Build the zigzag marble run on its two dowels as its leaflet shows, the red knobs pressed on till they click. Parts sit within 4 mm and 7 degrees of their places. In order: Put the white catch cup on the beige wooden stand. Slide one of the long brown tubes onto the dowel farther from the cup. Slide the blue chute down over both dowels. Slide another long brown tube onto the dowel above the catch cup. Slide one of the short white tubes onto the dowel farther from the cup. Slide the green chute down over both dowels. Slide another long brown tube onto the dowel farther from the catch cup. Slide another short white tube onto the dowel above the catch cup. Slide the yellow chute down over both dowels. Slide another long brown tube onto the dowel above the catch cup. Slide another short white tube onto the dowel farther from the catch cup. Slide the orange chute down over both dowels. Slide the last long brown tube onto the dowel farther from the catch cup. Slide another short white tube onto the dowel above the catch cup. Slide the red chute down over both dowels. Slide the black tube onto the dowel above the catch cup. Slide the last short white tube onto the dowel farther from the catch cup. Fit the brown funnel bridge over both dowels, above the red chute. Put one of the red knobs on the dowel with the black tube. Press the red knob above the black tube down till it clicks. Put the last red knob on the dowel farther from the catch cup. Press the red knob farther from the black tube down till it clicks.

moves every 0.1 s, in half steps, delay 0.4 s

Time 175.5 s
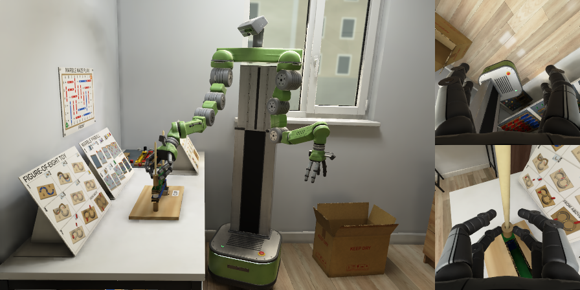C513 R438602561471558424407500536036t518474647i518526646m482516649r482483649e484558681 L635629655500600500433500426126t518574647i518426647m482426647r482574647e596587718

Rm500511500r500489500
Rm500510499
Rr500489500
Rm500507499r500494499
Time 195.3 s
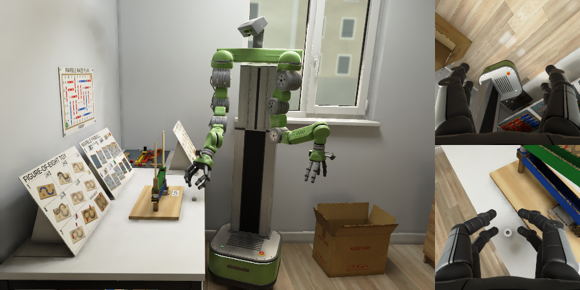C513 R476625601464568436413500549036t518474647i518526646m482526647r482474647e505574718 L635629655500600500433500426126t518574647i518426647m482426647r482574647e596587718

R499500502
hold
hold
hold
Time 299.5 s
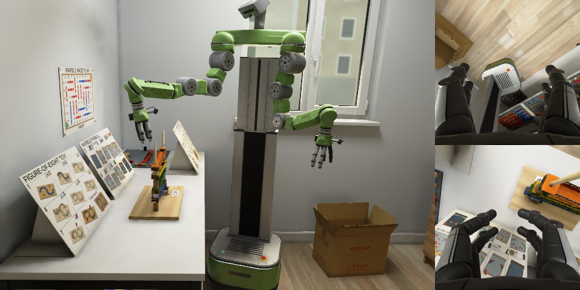C513 R411581639519598510533503406036t518474646i518526647m482526647r482474647e458518683 L638607644500600500436500423126t518574647i518426647m482426647r482574647e595563705

R459526606495582491500
R457528605494584493500
R457532605493584495500
R457532604493582497500
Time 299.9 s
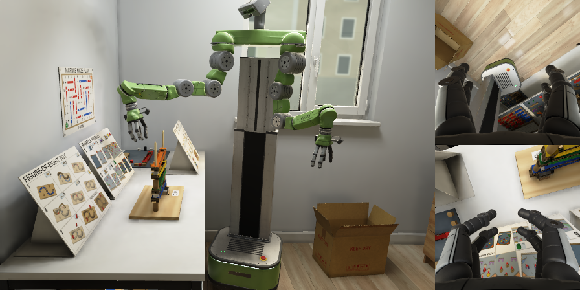C513 R401585660528596494473502404036t518474646i518526647m482526647r482474647e453521698 L638607644500600500436500423126t518574647i518426647m482426647r482574647e595564705

R460536603493582497500
R458538602492582499500e517534559
R455540598491582501500 Le499496502
R454542596490584503500
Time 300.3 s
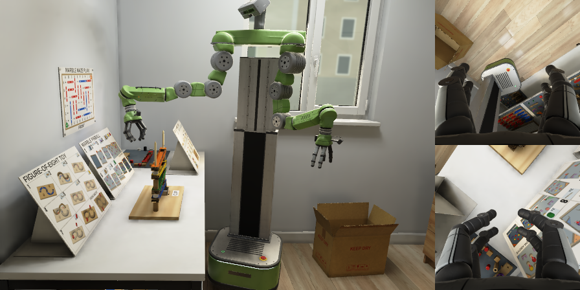C513 R391592682524593474422502437036t518474646i518526647m482526647r482474647e452524714 L638607644500600500436500423126t518574647i518426647m482426647r482574647e595564705

R452542595491584505500
R452548591493584506500
R448546585493582508500
R448548578494580508500
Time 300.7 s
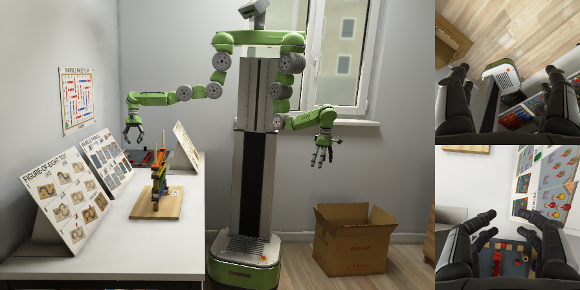C513 R381600703505591458400502492036t518474646i518526647m482526647r482474647e454530726 L638607644500600500436500423126t518574647i518426647m482426647r482574647e596564705

R450546570496574509500
R462534551499556508500
R474520531500536506500
R488508514502518505500
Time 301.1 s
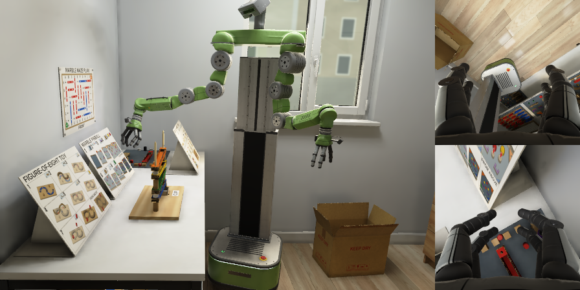C513 R369610722477588458414502551036t518474646i518526647m482526647r482474647e457535734 L638607644500600500436500423126t518574647i518426647m482426647r482574647e595563705

R496502505503508503500
hold
R501500498
hold
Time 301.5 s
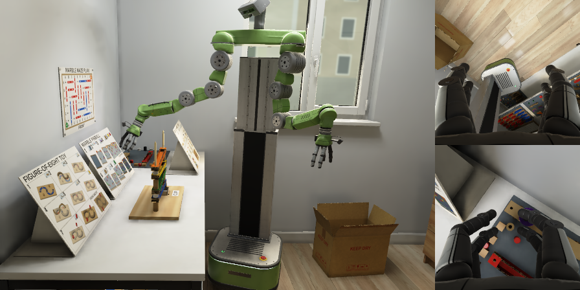C513 R360617734458585469442501582036t518474646i518526647m482526647r482474647e457538736 L637606644500600500436500423126t518574647i518426647m482426647r482574647e595563705

hold
hold
hold
R503496499
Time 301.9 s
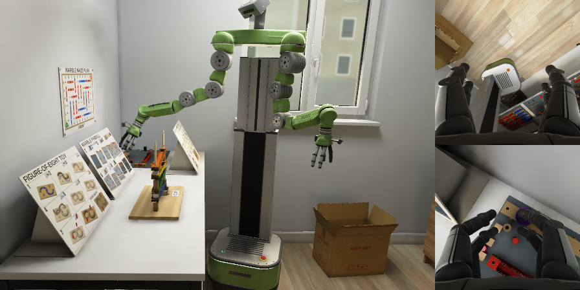C513 R360618735456585471445500584036t518474646i518526647m482526647r482474647e458539736 L638607644500600500436500423126t518574647i518426647m482426647r482574647e595563705

R503496497
hold
hold
hold
R503506499
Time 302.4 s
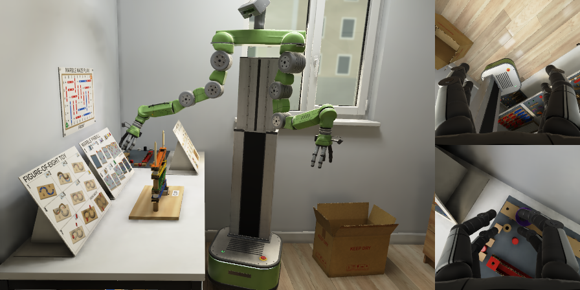C513 R359618735456585471445500584036t518474646i518526647m482526647r482474647e458539736 L638607644500600500436500423126t518574647i518426647m482426647r482574647e595563705

R503516499
R503530499497500501500e492514503
R503540499
R503546499
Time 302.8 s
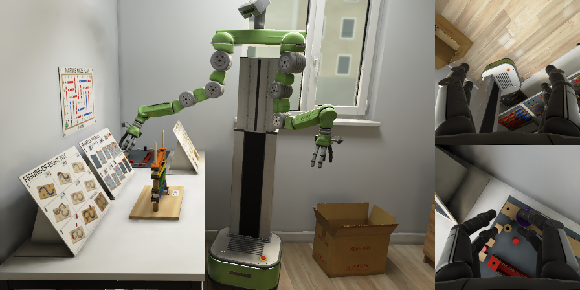C513 R359618734456585471445500584036t518474646i518526647m482526647r482474647e458539736 L638607644500600500436500423126t518574647i518426647m482426647r482574647e595563705

R502542501
R504536500
R502524501
R502514501
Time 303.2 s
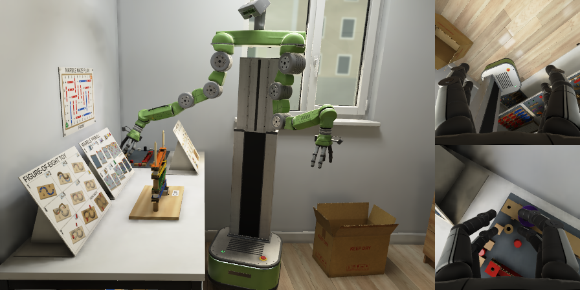C513 R360625734456585470445501584036t518474646i518526647m482526647r482474647e456541736 L638607644500600500436500423126t518574647i518426647m482426647r482574647e595564705

R502508501
hold
R503500499
hold
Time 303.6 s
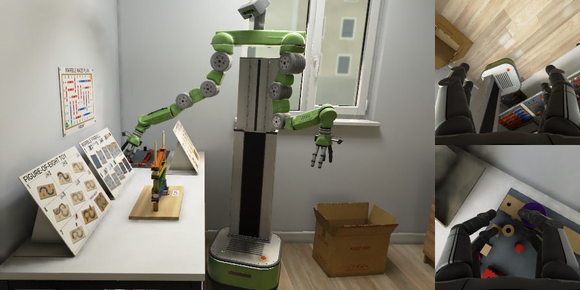C513 R360633734456585470445500584036t518474646i518526647m482526647r482474647e453542737 L638607644500600500436500423126t518574647i518426647m482426647r482574647e596564705

hold
Rm500490500r500510500
Rm500490501r500510501
Rm500490500r500510500
Rm500492500r500508500
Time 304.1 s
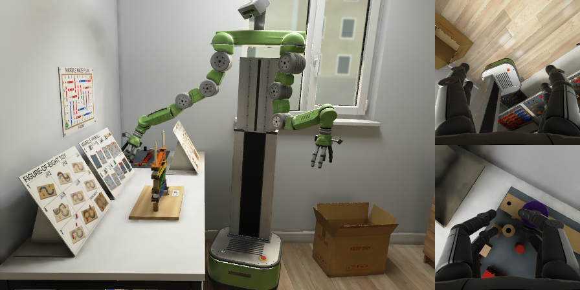C513 R360634734456585470445500584036t518474646i518526647m482526647r482474647e453542737 L638607644500600500436500423126t518574647i518426647m482426647r482574647e596564705

Rm500490498r500510498
Rm500487498r500513498
Rm500487497r500513497
hold
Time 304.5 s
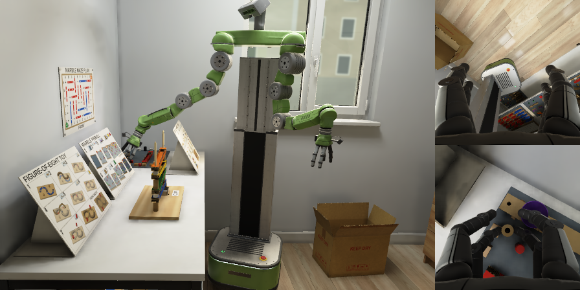C513 R360634734456585471445500584036t518474646i518526647m482517648r482483648e453542737 L638607644500600500436500423126t518574647i518426647m482426647r482574647e596564705

Rm500487496r500513496
hold
hold
R502490501
R503476499
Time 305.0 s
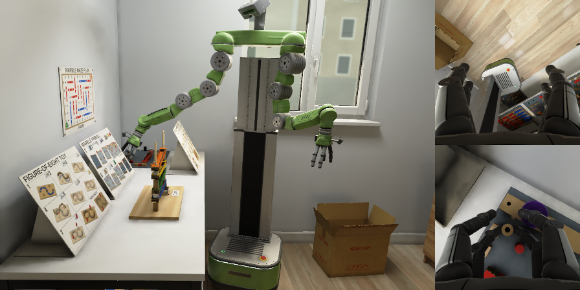C513 R360633734456585471445500584036t518474646i518526647m482516649r482483649e453542737 L638607644500600500436500423126t518574647i518426647m482426647r482574647e596564705

R503454499
R505440493500498500500
R519434475500494500500
R532436453500488500500
R547440427500484500500
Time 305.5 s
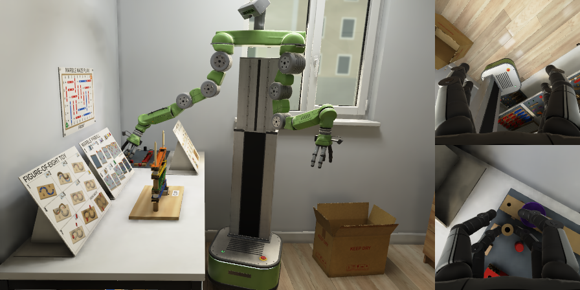C513 R360630734456585471445500584036t518474646i518526647m482516649r482483649e454542737 L637606644500600500436500423126t518574647i518426647m482426647r482574647e596564705

R557444409500482500500
R561450398498482499500
R559450392498484499500
R557452392498484499500
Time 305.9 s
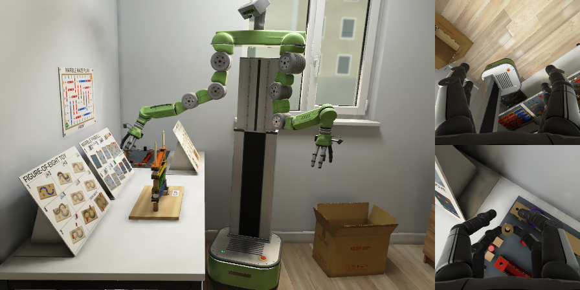C513 R364617727457585469441500580036t518474646i518526647m482516649r482483649e462541733 L638607644500600500436500423126t518574647i518426647m482426647r482574647e596564705

R556454391498484499500
R553454388498486499500
R551454387499488497500
R549456386498488499500
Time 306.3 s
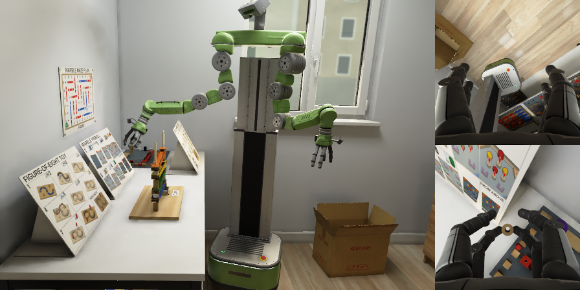C513 R377606706461585464432499573036t518474646i518526647m482516649r482483649e476541726 L638607644500600500436500423126t518574647i518426647m482426647r482574647e596564705

R547456385498488499500
R545458385498490499500
R543456384498490499500
R545456385498490499500
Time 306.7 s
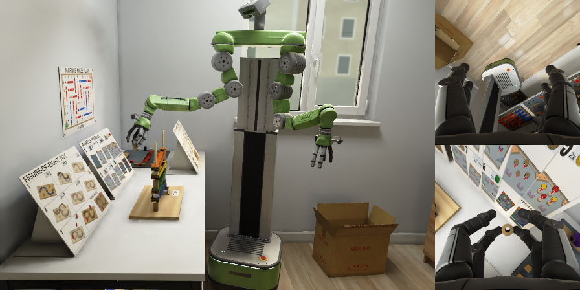C513 R387597682464585461426499567036t518474646i518526647m482516649r482483649e485539721 L638607644500600500436500423126t518574647i518426647m482426647r482574647e596564705

R543456386498490499500
R543458386498490499500
R543456386498490499500
R543456386498492499500
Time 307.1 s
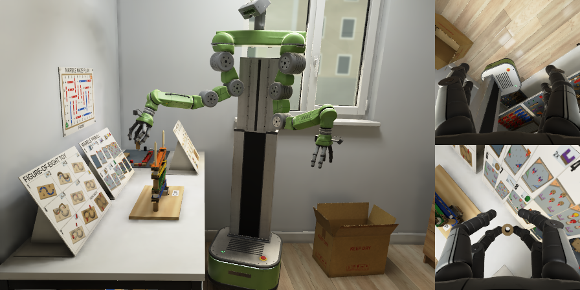C513 R397588658467585459421499562036t518474646i518526647m482516649r482483649e488536717 L638607644500600500436500423126t518574647i518426647m482426647r482574647e596564705

R543456386498492499500
R544458386498490499500
R546458387498490499500
R546458389498490499500
